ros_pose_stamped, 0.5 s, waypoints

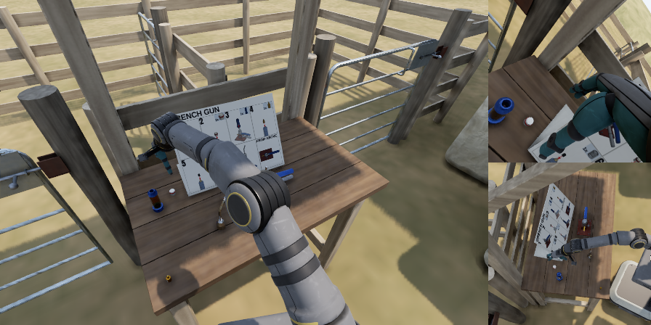R 618 317 185, 0 0 -100, 90 45 0, 81, tips 13 -10 103, 18 89 104, 3 90 105. Base. Camera 22 147 710, 72 -11 -68, -15 -99 0
pose: {position: {x: 0.6182, y: 0.3170, z: 0.1851}, orientation: {x: 0.527, y: 0.850, z: 0.000, w: 0.000}}
gripper: {position: 0.0806}
thumb: {thumb_x: 0.0126, thumb_y: -0.0103, thumb_z: 0.1033}
index: {index_x: 0.0178, index_y: 0.0890, index_z: 0.1043}
middle: {middle_x: 0.0034, middle_y: 0.0895, middle_z: 0.1053}
base: {forward: 0.0000, left: 0.0000, turn_left: 0.000}

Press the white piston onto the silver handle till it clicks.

pose: {position: {x: 0.6347, y: 0.3245, z: 0.1337}, orientation: {x: 0.527, y: 0.850, z: 0.000, w: 0.000}}
gripper: {position: 0.0568}
thumb: {thumb_x: 0.0128, thumb_y: 0.0063, thumb_z: 0.1043}
index: {index_x: 0.0177, index_y: 0.0722, index_z: 0.1054}
middle: {middle_x: 0.0035, middle_y: 0.0725, middle_z: 0.1052}
base: {forward: 0.0000, left: -0.0002, turn_left: 0.000}
